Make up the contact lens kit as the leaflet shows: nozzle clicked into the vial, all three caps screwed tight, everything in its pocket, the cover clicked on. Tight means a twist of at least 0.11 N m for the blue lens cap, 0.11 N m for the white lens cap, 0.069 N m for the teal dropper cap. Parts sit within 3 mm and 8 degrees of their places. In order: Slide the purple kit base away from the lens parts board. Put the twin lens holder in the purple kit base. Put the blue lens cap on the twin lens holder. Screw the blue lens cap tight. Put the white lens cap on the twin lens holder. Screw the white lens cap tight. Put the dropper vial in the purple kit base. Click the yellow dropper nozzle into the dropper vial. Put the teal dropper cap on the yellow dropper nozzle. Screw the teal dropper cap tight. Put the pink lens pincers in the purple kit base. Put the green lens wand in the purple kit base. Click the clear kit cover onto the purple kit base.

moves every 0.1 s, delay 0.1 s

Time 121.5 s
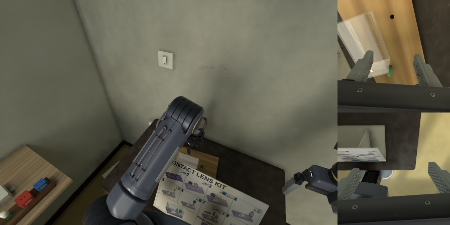C544 R598617285500600500592500460110e579535212 L535689371500600500567500574065e508572326

L530514466500484500500
L520524477500487499500
L510527488500491499500
L503522495500494500500
L500513499
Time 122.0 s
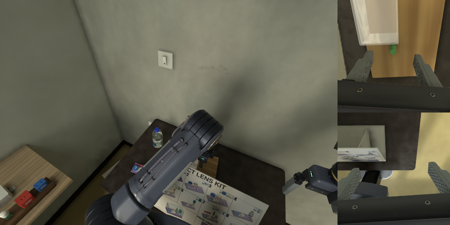C544 R598617285500600500592500460110e579535212 L547699358500600500548500588065e521577317

L499505499500499499500
hold
hold
hold
L499505500500500500460
L499510499500500500460
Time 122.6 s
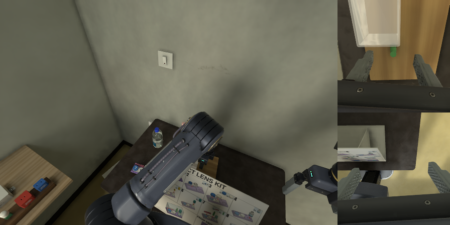C544 R598617285500600500592500460110e579535212 L547701358500600500546500589065e522580317

L499515499500501500460
L499516499500501500465
L499513499
L499509499
L499504500
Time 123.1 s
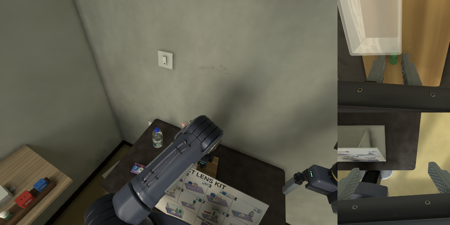C544 R598617285500600500592500460110e579535212 L547708358500600500547500588025e523585319

hold
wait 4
L499499499500500500476
hold
hold
hold
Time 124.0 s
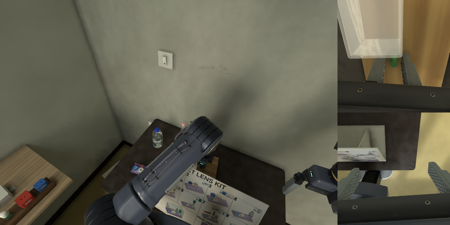C544 R598617285500600500592500460110e579535212 L547709358500600500547500588022e523586319

hold
hold
L499494500
L499483500
L499468500500502500500
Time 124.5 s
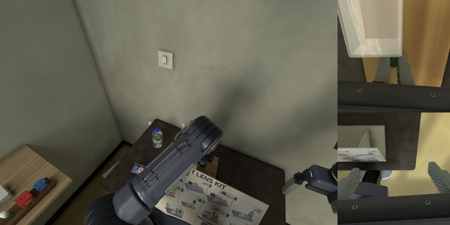C544 R598617285500600500592500460110e579535212 L547708358500600500547500588011e523586319

L498454499500506500500
L492447501500508500500
L483447503500509500500
L470456506500510501500
L458466508500511501500
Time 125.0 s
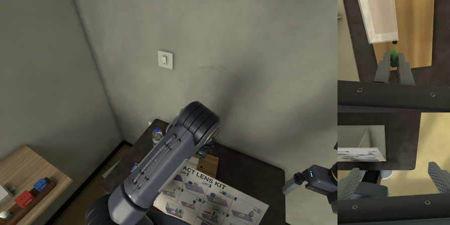C544 R598617285500600500592500460110e579535212 L543683359500600501557499582011e516568315

L449478510500511500500
L445486511500512500500
L442490510500512500500
L442491506500513501500
L442491502500513501500
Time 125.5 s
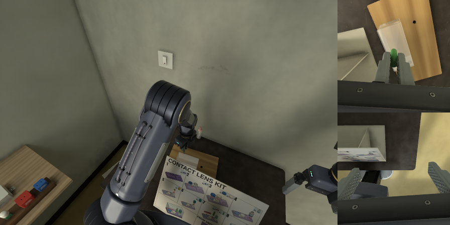C544 R598617285500600500592500460110e579535212 L516674364500600501573499568011e497555318

L442491497500513500500
L443491493500512500500
L444491489500512501500
L445494486500512501500
L444499484499512500500
